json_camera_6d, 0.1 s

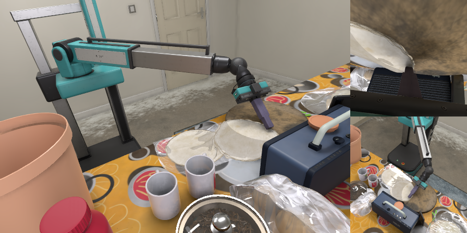R 343 32 756, 32 89 -34, 94 -26 21, 0. Camera 1246, -12 -86 -50
{"arm": {"position": [0.343, 0.032, 0.756], "rotation": [-0.103, 0.384, 0.918, 0.942, -0.259, 0.214], "gripper": 0.000}}

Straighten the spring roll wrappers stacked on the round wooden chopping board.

{"arm": {"position": [0.351, 0.035, 0.758], "rotation": [-0.115, 0.380, 0.918, 0.935, -0.272, 0.230], "gripper": 0.001}}
